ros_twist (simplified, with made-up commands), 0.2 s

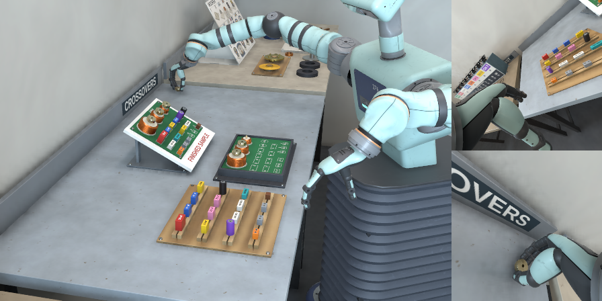R 560 -686 865, 0 0 -100, 53 -85 0, 22, tips 13 20 105, 18 55 106, 4 54 106. L 475 469 995, 0 0 -100, -100 1 0, 81, tips 13 10 103, 18 -89 104, 3 -90 105. Base. Camera 932 1358 1538, -24 -88 -41, -97 26 1

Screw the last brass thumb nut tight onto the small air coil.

right_twist: {linear: {x: 0.000, y: 0.000, z: 0.000}, angular: {x: 0.00, y: 0.00, z: 0.00}}
right_gripper: {position: 0.006}
right_thumb: {thumb_x: 0.000, thumb_y: -0.005, thumb_z: -0.002}
right_index: {index_x: 0.000, index_y: -0.010, index_z: 0.000}
right_middle: {middle_x: 0.000, middle_y: -0.009, middle_z: 0.000}
left_twist: {linear: {x: 0.000, y: 0.000, z: 0.000}, angular: {x: 0.00, y: 0.00, z: 0.00}}
left_gripper: {position: 0.081}
left_thumb: {thumb_x: 0.000, thumb_y: 0.000, thumb_z: 0.000}
left_index: {index_x: 0.000, index_y: 0.000, index_z: 0.000}
left_middle: {middle_x: 0.000, middle_y: 0.000, middle_z: 0.000}
cmd_vel: {linear: {x: 0.000, y: 0.000}, angular: {z: 0.00}}
